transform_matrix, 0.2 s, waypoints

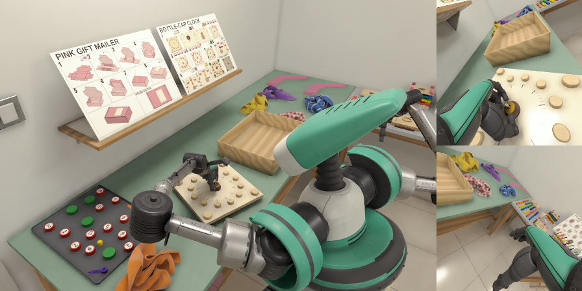R 223 -587 207, 1 2 -100, 65 -76 -1, 96, tips 15 -12 123, 21 106 124, 4 106 125, -13 107 122, -28 104 102. L 532 25 49, -16 -13 -98, -66 75 1, 17, tips 17 -24 106, 17 -70 108, 6 -43 74, -10 -40 66, -22 -39 59. Base. Camera -158 595 824, 64 -54 -55, -64 -77 1
right matrix: 0.760 0.650 0.010 0.223 0.650 -0.760 0.018 -0.587 0.020 -0.007 -1.000 0.207; gripper: 0.096; thumb: 0.015 -0.012 0.123; index: 0.021 0.106 0.124; middle: 0.004 0.106 0.125; ring: -0.013 0.107 0.122; little: -0.028 0.104 0.102
left matrix: -0.734 -0.659 -0.162 0.532 -0.646 0.752 -0.130 0.025 0.208 0.009 -0.978 0.049; gripper: 0.017; thumb: 0.017 -0.024 0.106; index: 0.017 -0.070 0.108; middle: 0.006 -0.043 0.074; ring: -0.010 -0.040 0.066; little: -0.022 -0.039 0.059
base: 0.000 0.000 0.000

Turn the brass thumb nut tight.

right matrix: 0.760 0.650 0.010 0.223 0.650 -0.760 0.018 -0.587 0.019 -0.007 -1.000 0.207
left matrix: -0.243 -0.968 -0.068 0.530 -0.949 0.252 -0.188 0.026 0.199 0.019 -0.980 0.047; thumb: 0.016 -0.024 0.106; middle: 0.006 -0.043 0.073; ring: -0.010 -0.040 0.065; little: -0.021 -0.039 0.059
